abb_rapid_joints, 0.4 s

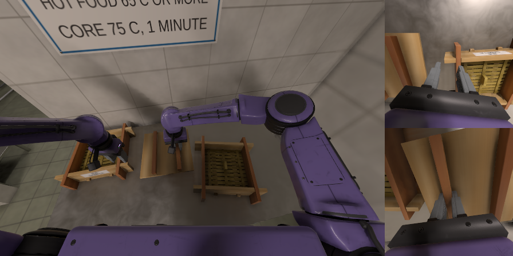R joints 105 3 68 88 -50 -83 95, 439 72 946, 0 0 -100, -15 99 0, 18. L joints 169 39 -4 134 -43 -53 45, 363 312 984, 0 0 -100, 4 100 0, 40. Torso joints 785. Base. Head 0 52. Camera 126 0 1494, 62 0 -78, 0 -100 0
T_ROB_R: MoveAbsJ [104.8,2.9,67.7,88.5,-50.1,-82.6,94.8], vmax, fine, tool0;
T_ROB_R: g_MoveTo 17.6;
T_ROB_L: MoveAbsJ [169.4,39.1,-4.5,134.2,-42.8,-53.4,45.2], vmax, fine, tool0;
T_ROB_L: g_MoveTo 39.9;
Set_torso [784.8];
Set_base [0.0,0.0,0.0];
Set_head [0.1,51.7];

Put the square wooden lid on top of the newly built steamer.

T_ROB_R: MoveAbsJ [106.2,4.0,69.5,89.4,-48.4,-84.5,91.0], vmax, fine, tool0;
T_ROB_R: g_MoveTo 0.0;
T_ROB_L: MoveAbsJ [169.5,39.0,-4.5,134.3,-42.9,-53.3,45.2], vmax, fine, tool0;
